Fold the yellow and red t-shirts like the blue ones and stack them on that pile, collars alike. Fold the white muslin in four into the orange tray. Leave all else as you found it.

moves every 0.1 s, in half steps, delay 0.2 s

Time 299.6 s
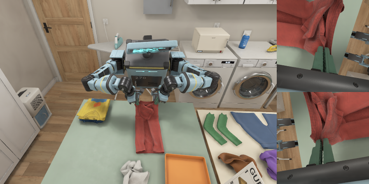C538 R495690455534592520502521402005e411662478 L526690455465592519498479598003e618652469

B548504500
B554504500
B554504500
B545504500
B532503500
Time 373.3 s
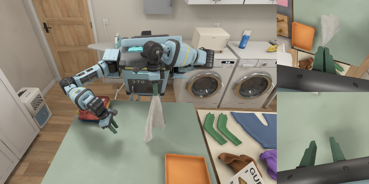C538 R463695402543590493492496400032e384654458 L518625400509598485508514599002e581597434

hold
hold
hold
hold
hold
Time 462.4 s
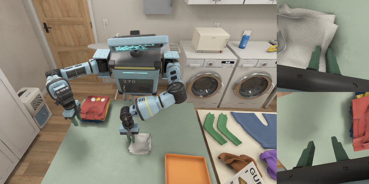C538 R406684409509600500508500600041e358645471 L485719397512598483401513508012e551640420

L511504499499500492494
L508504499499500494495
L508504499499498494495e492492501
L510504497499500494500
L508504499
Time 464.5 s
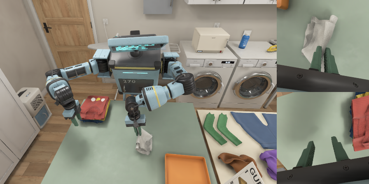C538 R406684409509600500508500600041e358645471 L497697395516597483402518507008e562625422

L537460485
L537460485502500501500
L535462487500502503500
L537462488500502503500
L539462485e535482514
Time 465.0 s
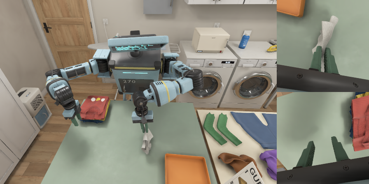C538 R406684409509600500508500600041e358645471 L507686392514598483402516508008e572621425

L542468479502500501500e530484513
L545474471500500503500
L547478468500502503500
L547478468500502503500
L547478468
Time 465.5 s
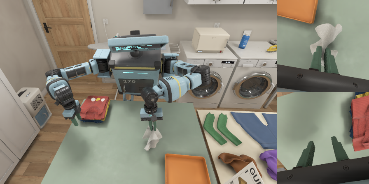C538 R406684409509600500508500600041e358645471 L518677387512598484401513510008e582617428

L545478471500500503500
L529486482
hold
hold
hold
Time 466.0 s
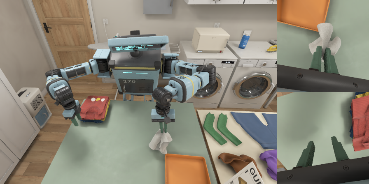C538 R406684409509600500508500600041e358645471 L529672379509598484401511511008e589618431

hold
hold
hold
hold
hold
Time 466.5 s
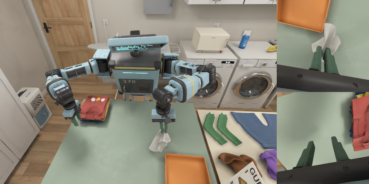C538 R406684409509600500508500600041e358645471 L529672379509598484401511511008e589618431

hold
hold
hold
hold
hold
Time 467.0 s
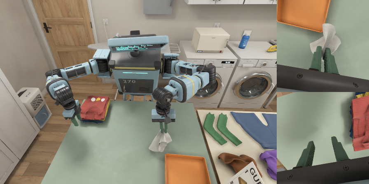C538 R406684409509600500508500600041e358645471 L529672379509598484401511511008e589618431

hold
hold
hold
hold
hold
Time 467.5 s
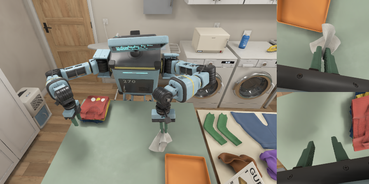C538 R406684409509600500508500600041e358645471 L529672379509598484401511511008e589618431

hold
hold
hold
hold
hold
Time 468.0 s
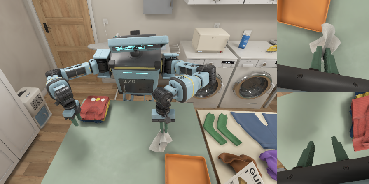C538 R406684409509600500508500600041e358645471 L529672379509598484401511511008e589618431

hold
R511500496498484499500
R522498494496468499500
R528498494496462499500
R528498494496462499500
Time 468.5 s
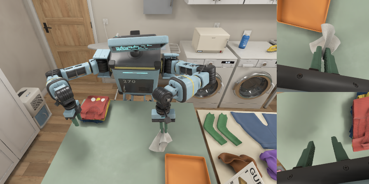C538 R408684408510600499500501600041e359645470 L529672379509598484401511511008e589618431

R527498491494462498500
R527498491493462499497
R526498492494464501497
R528498494496462499500
R526498492496462499500
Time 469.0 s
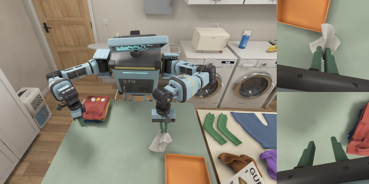C538 R415683406511599498465506593038e361646466 L529672379509598484401511511008e589618431

R526498492494462498500
R526498492494464498500e511496486
R526498492496464499500e513494483
R527498491496462499500
R528500494496462499500
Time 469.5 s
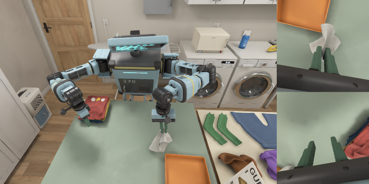C538 R422683404513599497435511575038e364646462 L529672379509598484401511511008e589618431

R528498494494462498500
R526498492494462498500
R526498492494462498500
R526498492496464499500
R527498491494464501500
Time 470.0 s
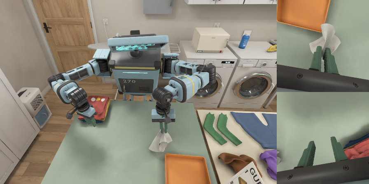C538 R429682403515599498413515547038e368646457 L529672379509598484401511511008e589618431

R527498491494462501500
R528498494494462498500
R526498492494464498500
R526498492492464497500e513496487
R529498492490464497500
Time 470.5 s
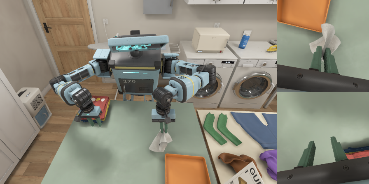C538 R437682401517599498402517514038e373647453 L529672379509598484401511511008e589618431

R529498492488464496500
R529498492488464496500
R529500492488464496500
R529500492487464497500
R529500492487464497500
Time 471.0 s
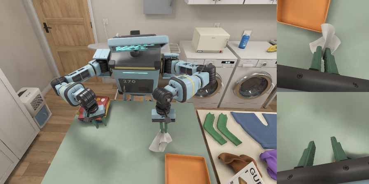C538 R444681398521598495404520479038e376648450 L529672379509598484401511511008e589618431

R529498492488464496500
R529498492488464496500
R529500492488464496500
R529500492488464496500
R529498492488464496500
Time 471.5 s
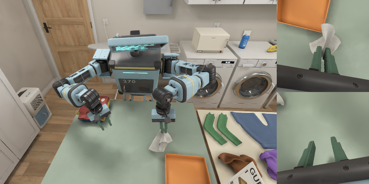C538 R452681396527596492418519446038e379649447 L529672379509598484401511511008e589618431

R529498492488464496500e513498490
R529500492488464496500
R528500494487464497500
R529498492488464496500
R529498492488464496500
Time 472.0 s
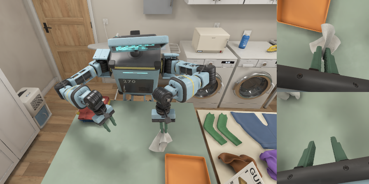C538 R460681394534594493442514420038e383650444 L529672379509598484401511511008e589618431

R529500492488464496500
R529500492488464496500
R529498492488464496500
R531498493487464497500
R526500492490468497500
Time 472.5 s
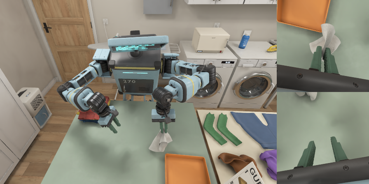C538 R468681392540592495473506404038e388652441 L529672379509598484401511511008e589618431

R516500495494480498500
hold
hold
hold
L492494517500502503500
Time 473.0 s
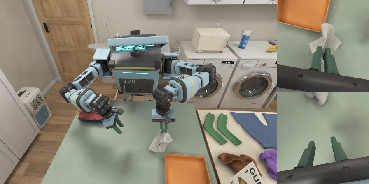C538 R472680391542591497492500400038e392653439 L529672379509598484401511511008e589618431

L483490535501502506500e511490509
L480488543499500507500e511484511
L480492545501500508500
L480508548
L482524549502502504500
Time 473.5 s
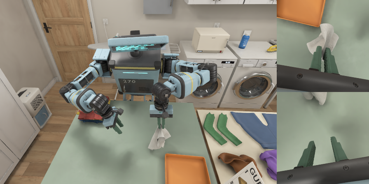C538 R472680391542591497492500400038e392653439 L526670386505598483401507511008e591616433

L481536551502504504500
L480536553501504506500
L480534553501502506500
L482534552502502504500
L486538550500504503500e501508498
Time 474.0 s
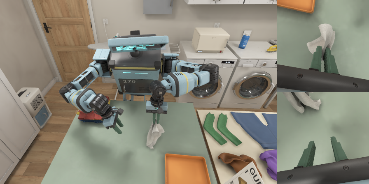C538 R472680391542591497492500400038e392653439 L520677400500599484401503514008e594618433

L490542548e501506498
L492544547500502500500
L492544547
L493544548500502500500
L493542548500504500500
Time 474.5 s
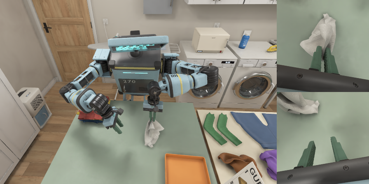C538 R472680391542591497492500400038e392653439 L517688413499599484401501516008e594621432

L492542547
L492542547503502500500
L495542546e483512489
L496540545504500501500
L494538544504500501500
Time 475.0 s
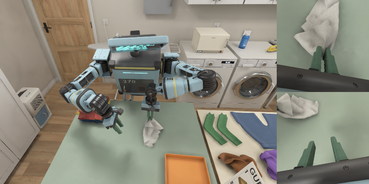C538 R472680391542591497492500400038e392653439 L515699426499599485402502518008e591626430

L495538542506500499500
L497538543506502499500
L497536540
L498522526503500500500
hold
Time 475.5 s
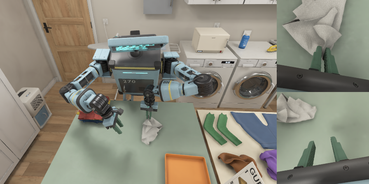C538 R472680391542591497492500400038e392653439 L514710437499599489402501518008e587631427

hold
hold
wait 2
R529522505501498506500
R559546508503496512500
R575556510503496515500e566504470
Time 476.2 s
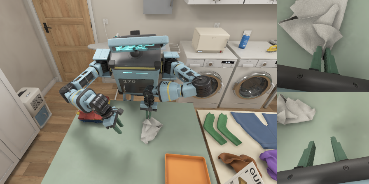C538 R472680391542591497492500400038e392653439 L514712439499599490402501518008e585633426

R574554509503496515500e569502473
R571554509503496515500e574506476
R568554510503496515500
R558550510503498512500
R547546511501498511500
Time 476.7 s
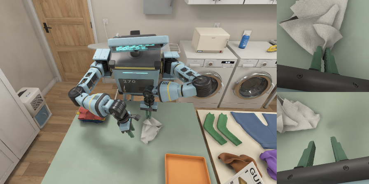C538 R490694394530595501495503400038e409655433 L514712439499599490402501518008e585633426

R540544511501496511500
R538544509501496511500
R541544509501496511500
R539542508500496510500
R524526506
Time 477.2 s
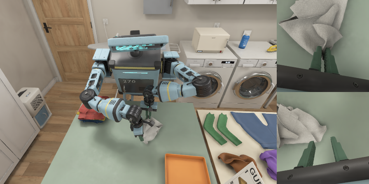C538 R503707396519598504498504400038e425658430 L514712439499599490402501518008e585633426

hold
hold
hold
hold
R504516498
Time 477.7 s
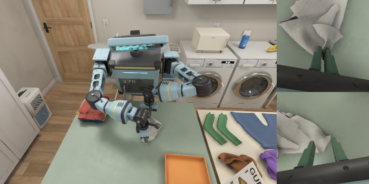C538 R508713398514599504500504400038e432660431 L514712439499599490402501518008e585633426

R505532496
R504532498
R501520498
R500514500
R500512500
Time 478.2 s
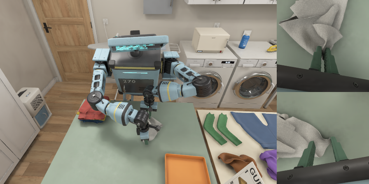C538 R509717397514599504500504400038e433663431 L514712439499599490402501518008e585633426

R500508500
hold
hold
R499506502502500501493
R499506504502500501490
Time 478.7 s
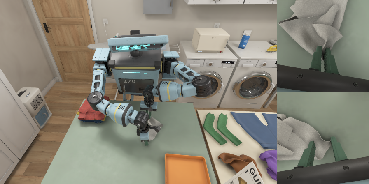C538 R509719397514599504499504400037e433664432 L514712440499599490402501518008e585633426

R499506507504500501500
R501506508504500501490e500498500
R501506511503500500490e498498499
R501506511503500500497
R500506510
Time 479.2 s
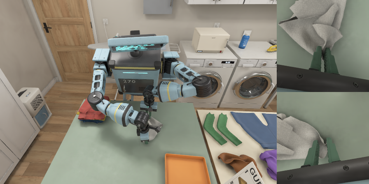C538 R509719397514599504499505400018e434663431 L514712439499599490402501518008e585633426

R501506508506500499494
R500506510
R499506507503500500497
R499506507
R501506506502500501495
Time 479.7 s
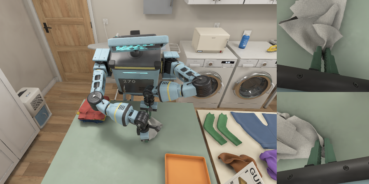C538 R509719399514599507499507400004e433663431 L514712439499599490402501518008e585633426

R499506507503500500500
R499506507503500500500
hold
hold
hold
R489486501498502499500 L508484486499514502500
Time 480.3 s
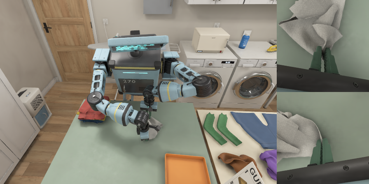C538 R509719401514599508499508400002e433664431 L514712439499599490402501518008e585633426

R477464500497504498500 L518466473499526504500
R472450496496506495500 L522458469499532504500
R472450496496504495500 L519458469500532503500
R471450495495504496500 L514460465499532502500
R469450491e478488498 L512460461496532502500e533476523
